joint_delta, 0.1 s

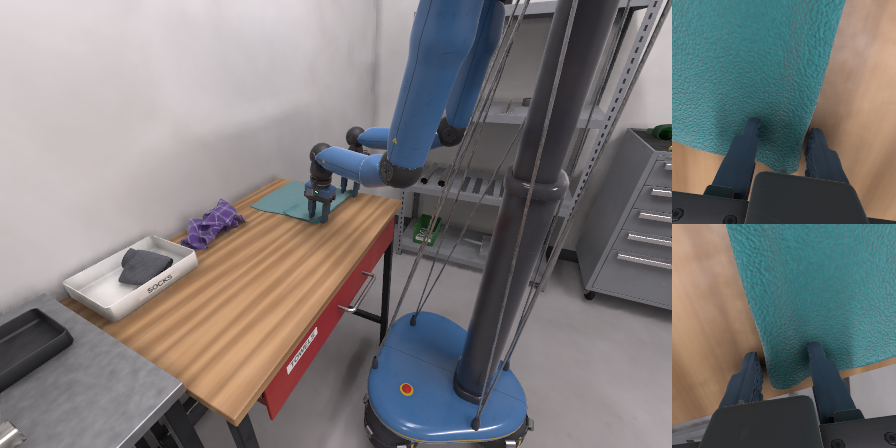R joints -6 1 89 -1 -81 -83, 467 -178 856, 14 0 -99, 99 -2 14, 43. L joints -25 7 81 -3 -81 -66, 473 50 856, 14 0 -99, -99 2 -14, 43. Torso joints 815. Base. Camera -38 820 1361, 43 -75 -50, -88 -48 -4

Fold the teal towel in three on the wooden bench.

R500503494501498500489 L500500499500502500489
